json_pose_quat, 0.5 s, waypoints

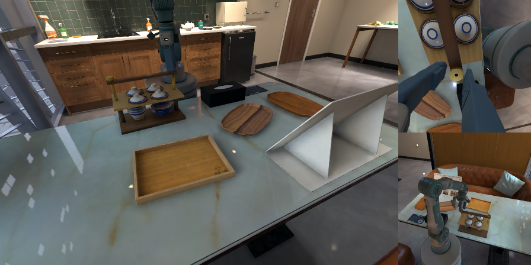R 284 -185 973, -7 8 -99, -68 73 11, 37. Base. Camera 988 -703 1187, -60 57 -56, 71 71 -3
{"arm": {"position": [0.284, -0.185, 0.973], "rotation": [0.019, 0.364, -0.930, -0.051], "gripper": 0.037}, "base": [0.000, 0.000, 0.000]}

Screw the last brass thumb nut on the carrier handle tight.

{"arm": {"position": [0.279, -0.201, 0.973], "rotation": [0.041, 0.801, -0.596, -0.033], "gripper": 0.038}}
